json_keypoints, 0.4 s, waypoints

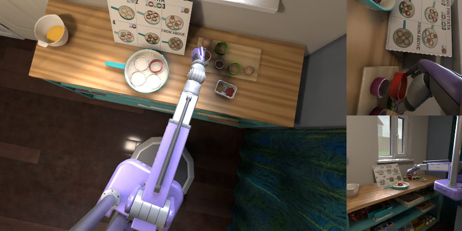R 799 113 92, 57 -38 -73, 55 83 0, 39, tips 15 6 122, 15 86 123, 7 33 70, -8 29 65, -17 31 57. Base. Camera 364 61 1105, 7 4 -100, 47 -88 0
{"arm": {"points": [730.1, 158.0, 179.9, 782.4, 88.5, 92.2, 814.7, 137.3, 92.4], "thumb": [15.0, 5.6, 122.2], "index": [15.2, 85.5, 122.7], "middle": [6.8, 32.8, 70.2], "ring": [-8.1, 28.5, 64.9], "little": [-17.0, 31.0, 56.5]}, "base": [0.0, 0.0, 0.000]}

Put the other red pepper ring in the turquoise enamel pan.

{"arm": {"points": [625.2, 270.4, 180.2, 681.5, 207.4, 92.3, 705.5, 243.7, 92.4], "thumb": [16.0, 18.4, 121.6], "index": [15.9, 76.8, 123.4], "middle": [6.8, 32.5, 70.9], "ring": [-8.2, 28.6, 63.5], "little": [-16.3, 30.2, 58.2]}}
